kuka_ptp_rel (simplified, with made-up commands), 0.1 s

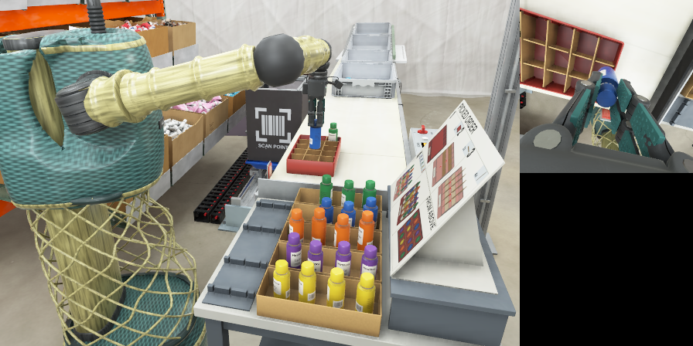R joints 105 17 80 94 -76 -84 91, 716 117 206, -1 0 -100, -27 -96 1, 23. Torso joints 569. Base. Camera 522 -1269 631, -1 91 -41, 100 0 -2

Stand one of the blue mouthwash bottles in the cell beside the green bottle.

PTP_REL {A1 -0.12, A2 -2.74, A3 0.09, A4 -2.90, A5 0.37, A6 -0.12, A7 -0.15}
GRIP(0.5)
SET_torso({t1 -2.2})
